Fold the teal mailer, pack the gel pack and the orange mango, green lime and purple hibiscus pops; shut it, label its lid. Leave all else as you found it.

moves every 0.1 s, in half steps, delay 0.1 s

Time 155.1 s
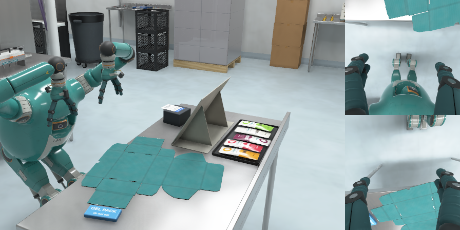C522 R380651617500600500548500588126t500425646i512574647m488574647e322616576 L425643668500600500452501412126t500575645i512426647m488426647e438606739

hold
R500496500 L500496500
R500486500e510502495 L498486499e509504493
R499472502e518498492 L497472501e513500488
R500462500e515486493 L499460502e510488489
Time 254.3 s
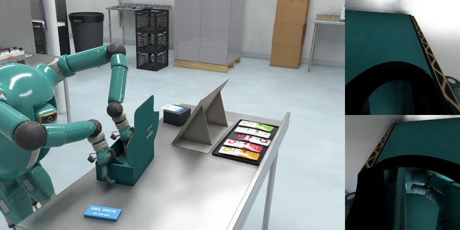C522 R445696561539591483529505595030t500476630i512523630m488523631e389622508 L461696619541591493527495596023t500522630i512482630m488481630e434590675

Li500493501
Li500494501
Li500495502
R498520495 L501522504
R495512496496502499500 L501514504501500496500
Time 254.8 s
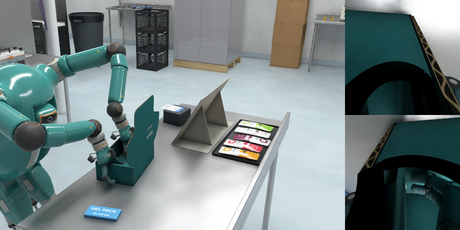C522 R445696561539591483529505595030t500476630i512523630m488523631e389622508 L461696619541591493527495596030t500524629i512476629m488477630e434590675

R493504495498502499500 L501504503501500498500
R492494497498502499500 L501494503501500498500i500497502
R491478497499502502500 L501478503502500501500i500498502
R494456498502500507500 L500458500502500505500i500502500
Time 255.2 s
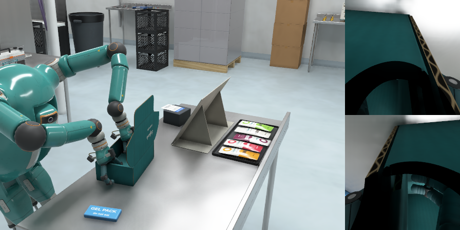C522 R444696561537591482531506595030t500476630i512523630m488523631e389621508 L461695619540591494527494596031t500524629i512473631m488477630e434589675

R497440501505500515500 L500442500504500512500i500504499
R499430502508500520500 L500430500505500521500
R499420502509500522500e499450502 L501418498506500525500
R499418502511500523500e502450507 L499414497506500525500
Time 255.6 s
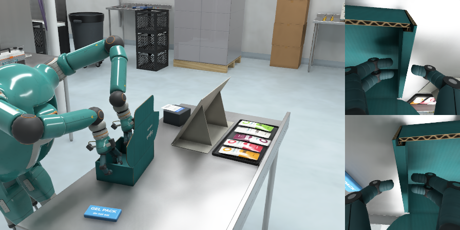C522 R443683561528595485530506595030t500476630i512523630m488523631e388614507 L461683619532595497527494596030t500524629i512476631m488477630e431581679

R499432502508500520500 L496428499504502523500
R499464502505498510500 L498462499
hold
hold
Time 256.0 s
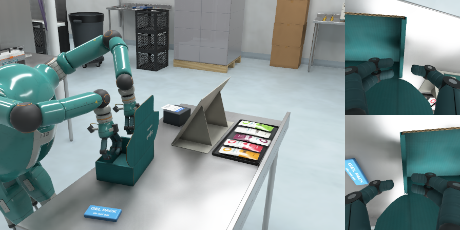C522 R443668561516598490529505596030t500476630i512523630m488523631e388606508 L461668619518598499529495596030t500524629i512477631m488477630e429576683

hold
hold
hold
R497504501 L499506502
L499508502
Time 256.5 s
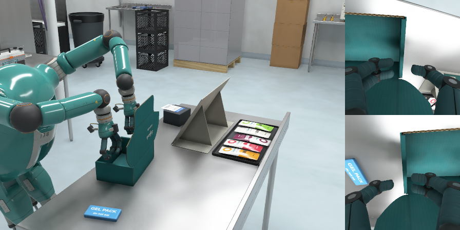C522 R443669561516598491529505596030t500476630i512523630m488523631e388606508 L461668619518598499529495596030t500524629i512477631m488477630e429577683

hold
R500504500
hold
Rt500502500i500499500m500498499
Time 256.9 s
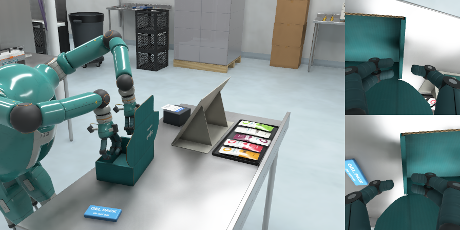C522 R442669561516598491529505596030t500476630i512523630m488523631e388606508 L461668619518598499529495596030t500524629i512477631m488477630e429577683

R500520500498500495500t500510500i500490500m500489499
R502546501496500488500t500503499i500498500m500497499
R502562501494500481500t500499500i500499500m500499500
R504566499495500479500t500501500i500495500m500495500
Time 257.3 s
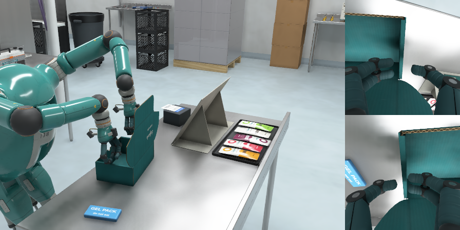C522 R443675561522597489529505596019t500481629i512518631m488517630e388608507 L461669619518598500529495596030t500524629i512477631m488477630e429577683

R504564499494500481500i500495500m500495500
R502562501494500481500t500504500i500495500m500495500
R502554501495500483500t500505500i500496500m500497500
R500542500498500489500
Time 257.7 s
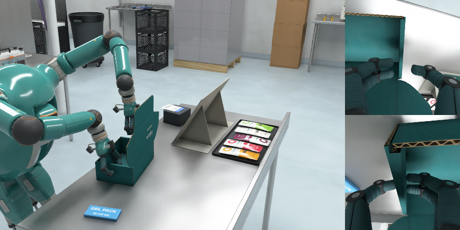C522 R443688561536592485530504595013t500483630i512514631m488513630e388616507 L461669619518598499529495596030t500524629i512477631m488477630e429577683

R501530498498500493500t500502500i500499500m500499500
R500526500498500495500t500505496i500495497m500495497
R500522500t500507494i500493496m500493496
R500520500t500505496i500495497m500494497
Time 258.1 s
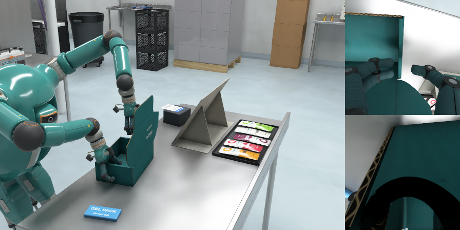C522 R444695561541590483530504595006t500487628i512510629m488510629e388621507 L461669619518598499529495596030t500524629i512477631m488477630e429577683

R498520499t500505498i500496499m500495499e503504503
R498524499
R498526499t500505499
R498532499i500496499
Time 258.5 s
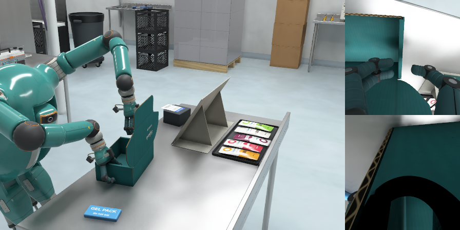C522 R444696561541590484530504595005t500487627i512509629m488509629e388621507 L460669619518598499529495596030t500524629i512477631m488477630e429577683

R499532497t500504499i500497499
R497532497t500504499m500497499
Ri500498500
Rt500503500i500499500m500498500
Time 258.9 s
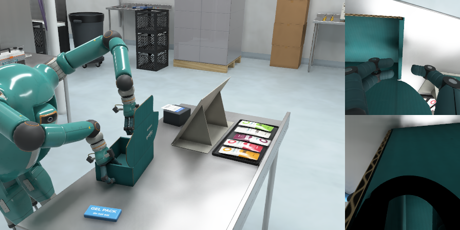C522 R444697562540590484530504595005t500486628i512508629m488509629e388622507 L460669619518598499529495596030t500524629i512477631m488477630e429577683

Rm500499500
Rt500501500
Rt500500499i500500499m500500499
R499526496498500495500t500499499i500502500m500502500
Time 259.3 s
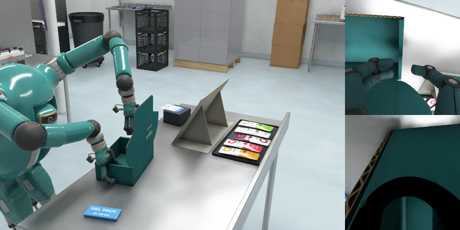C522 R444697562539591484530504595006t500485628i512508629m488509629e388622508 L460669619518598499529495596030t500524629i512477631m488477630e429577683

Rt500498499i500504501m500504500
Rt500497500i500506503m500505501
Rt500492501i500516505m500511501
Rt500490502i500519506m500510501
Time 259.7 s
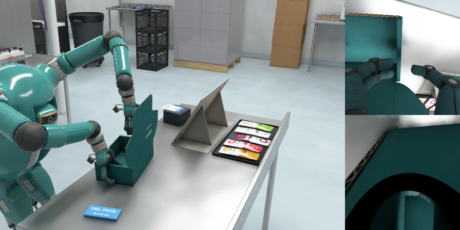C522 R444698562540590483530504595011t500482628i512508625m488513629e389623508 L460669620518598499529495596030t500524629i512477631m488477630e429577683

Rt500495501i500522507m500508501
Ri500523508
Rt500501500i500523509m500502500
Rt500501500i500523509
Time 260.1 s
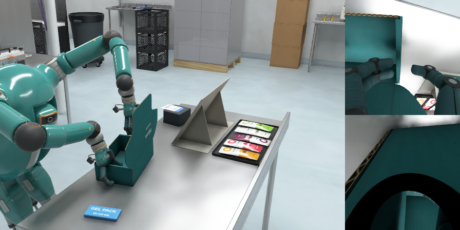C522 R444697561540590483531505595026t500475629i512515624m488522630e389622508 L460669619518598499529495596030t500524629i512477631m488477630e429577683

Ri500524510m500501500
Ri500525510
Ri500526511
R498516499500498500500i500527511
R496506499i500528512
R498498499501498503500i500527511
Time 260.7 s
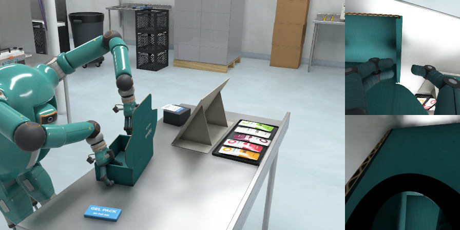C522 R444697561540590483531505595029t500476629i512520626m488523630e389622508 L460669619518598499529495596030t500524629i512477631m488477630e429577683

R499492497i500521508
R500476500502498505500i500516506
R500456500504500512500i500508503
R502430501505500517500i500489497
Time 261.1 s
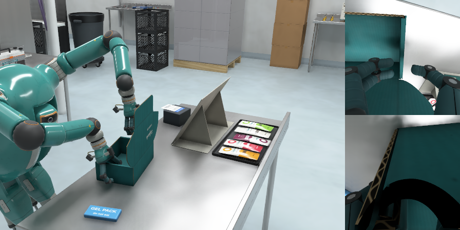C522 R443694561537592484530504595040t500476629i512543637m488523630e388620507 L461669619518598500529495596030t500524629i512477631m488477630e429577683

R499418502507500522500i500481494
R498412499508500524500i500482494
R498414499508500524500i500489496e503452510
R499440502505500517500e502464507
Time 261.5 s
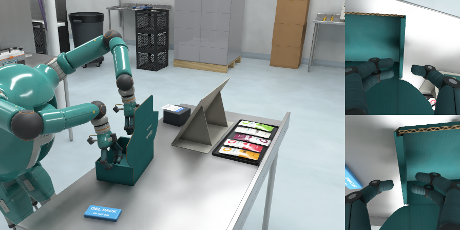C522 R443677561523597489529504596033t500476629i512528633m488523630e388610507 L461668619518598499529495596030t500524629i512477631m488477630e429577683

R499476502501500509500
hold
R501502498500500500500
hold
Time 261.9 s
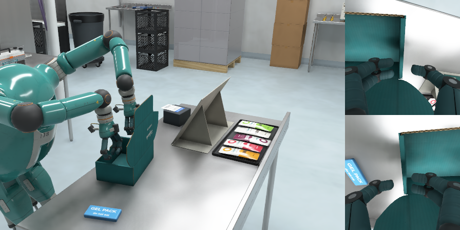C522 R443669561515598490529505596030t500476629i512523631m488523630e388606508 L461669619518598500529495596030t500524629i512477631m488477630e429577683

R500502500
hold
Lt500501501i500500501m500499501
Lt500508508i500492508m500492508
Lt500525516i500475516m500474516
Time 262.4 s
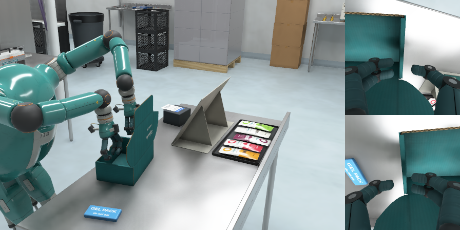C522 R443669561515598491529505596030t500476629i512523631m488523630e388606508 L461669619518598499529495596031t500524630i512476631m488477631e429577683

Lt500539515i500462515m500462515
Lt500537508i500460507m500460507
hold
Lt500515498i500487498m500486498
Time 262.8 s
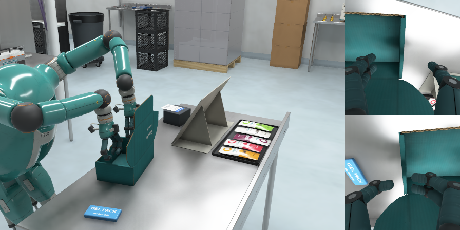C522 R443669561515598491529505596030t500476629i512523631m488523630e388606508 L461669619518598500529495596113t500565647i512434648m488435648e429577683

Li500495499m500495499
hold
hold
Rt500497504i500503503m500504504
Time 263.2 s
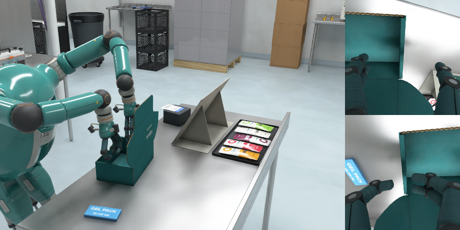C522 R443669561515598491529505596030t500476629i512523631m488523630e388606508 L461669619518598500529495596126t500575645i512426646m488426646e429577683

Rt500485512i500515512m500516512
Rt500466517i500534517m500535517
Rt500461513i500543512m500544512
Rt500466504i500530504m500530504
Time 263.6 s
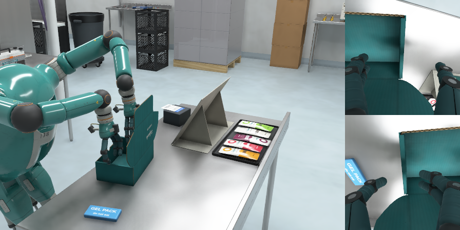C522 R443669561515598491529505596078t500453645i512548646m488548646e388606508 L461669619518598500529495596126t500576645i512426646m488426646e429577683

Rt500479498i500516499m500516499
Rt500490498i500508499m500507499
Ri500505499m500505499
L499500502t500498500i500502500m500503500
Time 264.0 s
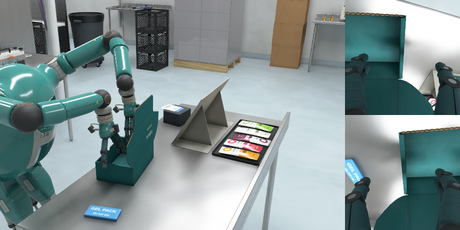C522 R443669561515598491529505596126t500425646i512573647m488573647e388606508 L461669619518598500529495596126t500576645i512426646m488426646e429577683

R484496473500490500500 L491496531501508503500t500489500i500511500m500511500
R463492438499474502500 L480490572502518505500t500487500i500512500m500513500e483486570
R457492425501466503500 L471486596502526505500t500489500i500511500m500512500e472482594
R464494429501464503500 L467486603504528508500t500492500i500511500m500512500
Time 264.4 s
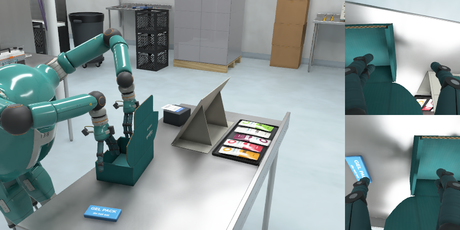C522 R438668553516598492517505598126t500425646i512574647m488574647e382605503 L458667629516599499537495593110t500564646i512437647m488438647e427576690

R481500442499464502500 L471484602504528508500t500494500i500512500m500512500
R495510456499464504500 L471490604504528508500t500495500i500511500m500512500
R503510463499464504500 L471488602504528508500t500494500i500511500m500512500
R504508465499464502500 L471486602504526508500t500493500i500510500m500505500e443514592
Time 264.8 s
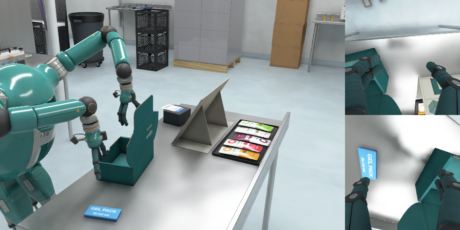C522 R435669541515599497489505599126t500425646i512574647m488574647e370604494 L451664652511599498557496582088t500557646i512450647m488452647e419576713

R504510465501464503500 L469486602504526508500t500492500i500505500m500505500e436516587
R504510465501464503500 L470486600504528508500t500491500i500504500
R506510466499464502500 L470486600504528506500t500501500i500501500m500501500
R506512466499464502500 L471488602504528506500t500492500i500510499m500509499
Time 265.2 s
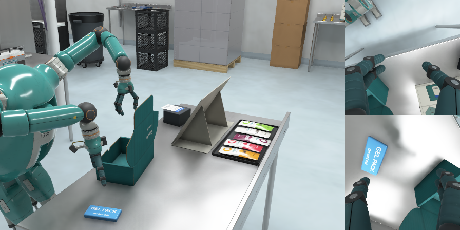C522 R435670535514599501466504594126t500425646i512574647m488574647e366605492 L445661671506600498571497571074t500548646i512457647m488457647e405580734

R506510466499464502500 L472486600504528508500t500497500i500501500m500501500
R504510465499462502500e492498497 L472486600504528508500t500496499
R504510465499462502500 L478490571502520505500t500498499
R507510464499464502500 L492496529t500499500
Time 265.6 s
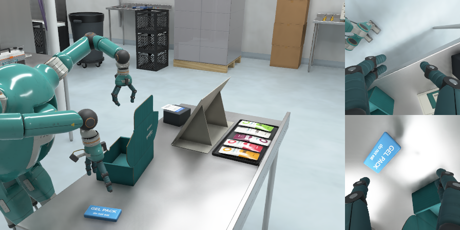C522 R436673527512599504442504581126t500425646i512574647m488574647e363606491 L439658693501600499584500555067t500544646i512460647m488460646e389591749

R507512464499464502500
R507510464499464502500
R504510465499464504500
R503510467499464502500
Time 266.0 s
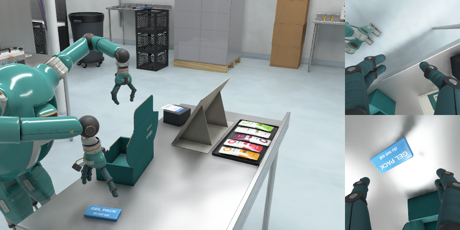C522 R438675519508599507420503560126t500425646i512574647m488574647e363608490 L438658697500600500586500551067t500543646i512459647m488459647e386592751

R505510468501464503500
R506510466501464503500
R506510466499464502500
R505510468499464502500
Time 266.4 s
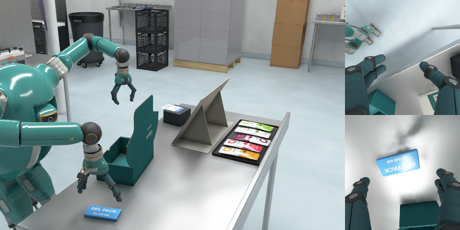C522 R439677511504600509407500536126t500425646i512574647m488574647e364610490 L438658697500600500586500552067t500543646i512459647m488459647e386592751

R504508478499474502500
hold
hold
R500500500
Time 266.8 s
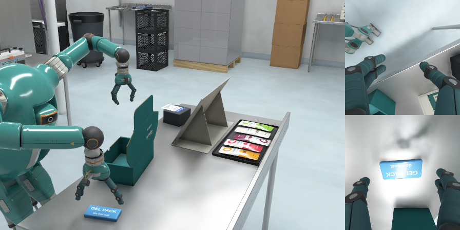C522 R439679508502600509402500522126t500425646i512574647m488574647e365611491 L438658697500600500586500552067t500543646i512459647m488459647e386592751

hold
R500498500
R501496498 L500496500
hold
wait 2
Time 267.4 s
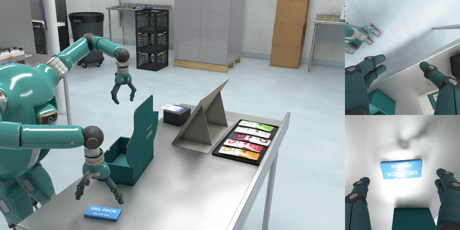C522 R439678507502600509402500522126t500425646i512574647m488574647e365611491 L438657697500600500586500552067t500543646i512459647m488459647e386592751

R502534505500498500500e506506502
R505566508
R505568508500498500500
R503552503
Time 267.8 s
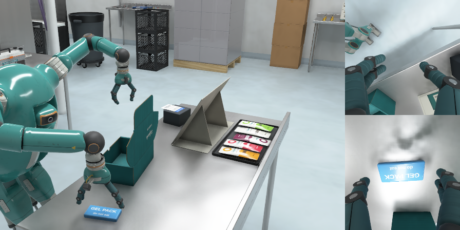C522 R440683508501600509402500521126t500425646i512574647m488574647e366613491 L438657697500600500586500552067t500543646i512459647m488459647e386592751

R501542503
R499534502
R500520500
hold
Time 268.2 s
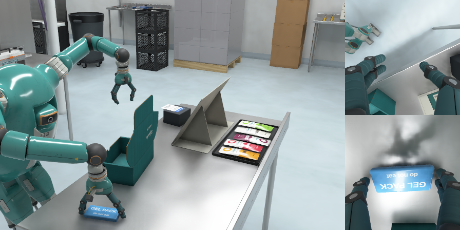C522 R440695509502600509402500520126t500425646i512574647m488574647e368618492 L438657697500600500586500552067t500543646i512459647m488459647e386592751

hold
Rt500504500i500495500m500496500
Rt500505500i500494500m500495500
Rt500505500i500493501m500495500
Rt500505500i500492501m500496500
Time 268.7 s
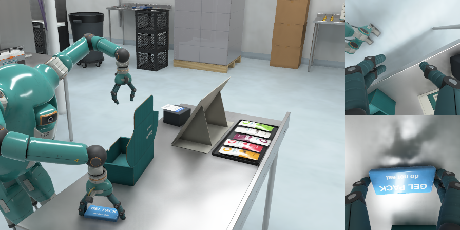C522 R440696509502600509402500520126t500427645i512573645m488570647e368618492 L438657697500600500586500552067t500543646i512459647m488459647e386592751

Rt500505501i500492502m500495500
Rt500505501i500492501
Rt500505501i500492501m500496500
Rt500500501i500492501m500501500
Ri500492501
Ri500491501
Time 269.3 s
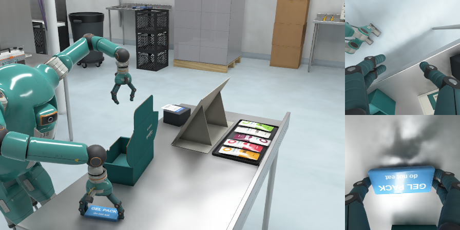C522 R440695509501600509402500520120t500430645i512567645m488566646e368618492 L438657697500600500586500552067t500543646i512459647m488459647e386592751

Ri500491501
Rt500502500i500495502m500499500
Rt500506501i500494502m500496501
Rt500510502i500491503m500493502
Rt500510503i500488503m500493502
hold
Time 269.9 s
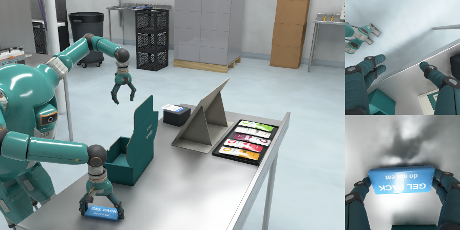C522 R440695509501600509402499520117t500431646i512565646m488565647e368618492 L438657697500600500586500552067t500543646i512459647m488459647e386592751

R500502500t500510502m500493501
R500486500i500488502
R500464500
R500436500
R498424506501504498500
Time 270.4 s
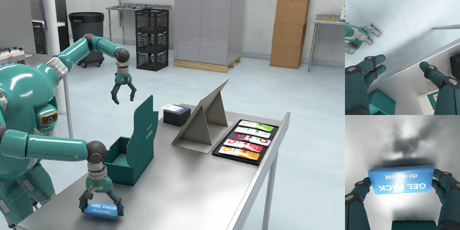C522 R440690509501600509402500520116t500431646i512564646m488564647e367617492 L438657697500600500586500552067t500543646i512459647m488459647e386592751

R496436516501514498500e492468497
R495458526501524498500e490470498
R494474534503532499500e494484498
R494480540503536499500e494490498
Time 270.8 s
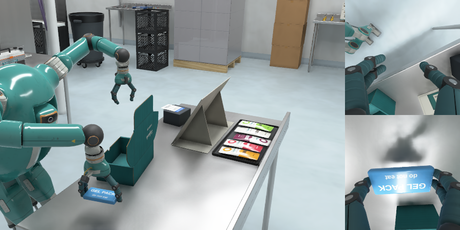C522 R440678513505600509406501533116t500431646i512564646m488564647e365610491 L438657697500600500586500552067t500543646i512459647m488459647e386592751

R491488542503538499500e494492498
R494480540501538496500
R491488542503538499500
R493488542503538499500
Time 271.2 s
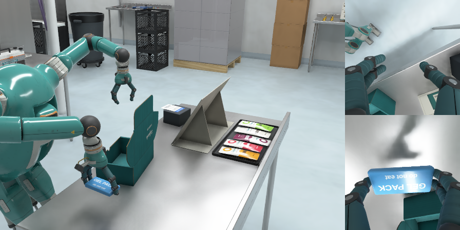C522 R438675521508599509417502555116t500431646i512564646m488564647e364608491 L438657697500600500586500552067t500543646i512459647m488459647e386592751

R494486540503538499500
R494486540501538498500
R493486542501538496500i500490501
R493486542503538497500
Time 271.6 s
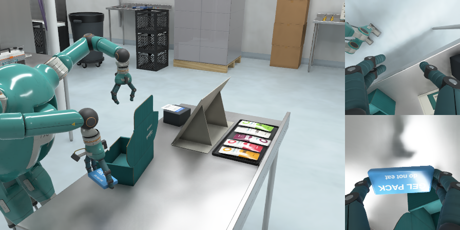C522 R437672531512599507438503579116t500431646i512564646m488564647e364606491 L438657697500600500586500552067t500543646i512459647m488459647e386592751

R491486542503538499500
R493484542501538498500
R495484543501538498500
R500488547503538497500e524490515
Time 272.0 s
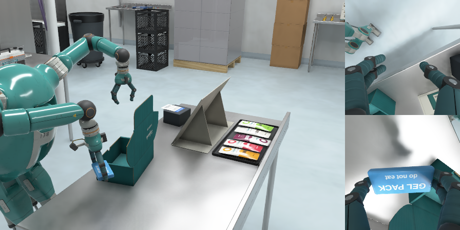C522 R435669539516599504460502592116t500431646i512564646m488564647e366605492 L438657697500600500586500552067t500543646i512459647m488459647e386592751

R511490557503536497500e539492523
R525494566503536499500e557498536
R540498578501534498500
R551498587501534498500
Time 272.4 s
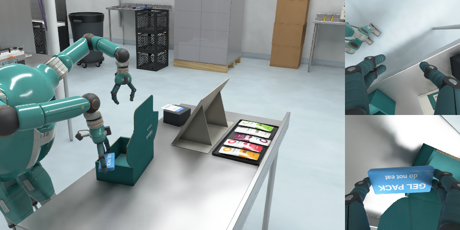C522 R439667553518598501490501599116t500431646i512564646m488564647e375604497 L438657697500600500586500552067t500543646i512459647m488459647e386592751

R556504591503534499500
R560502592501534496500
R559500594501534496500
R555500588501530496500e561500588
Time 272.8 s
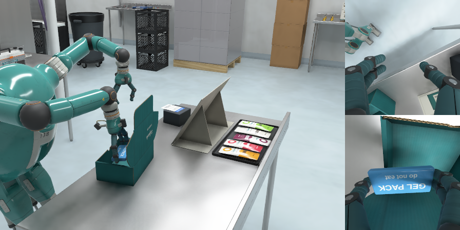C522 R451667573519598496515501599116t500431646i512564646m488564647e393606513 L438657697500600500586500552067t500543646i512459647m488459647e386592751

R533500555501518498500
hold
hold
R499500497501500498500
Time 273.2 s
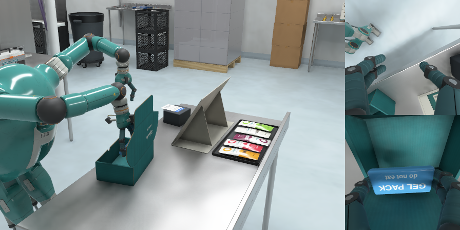C522 R457667583520598495527500596116t500431646i512564646m488564647e401606526 L438657697500600500586500552067t500543646i512459647m488459647e386592751

hold
R500500500
R501504498
R500528500t500511503i500491502
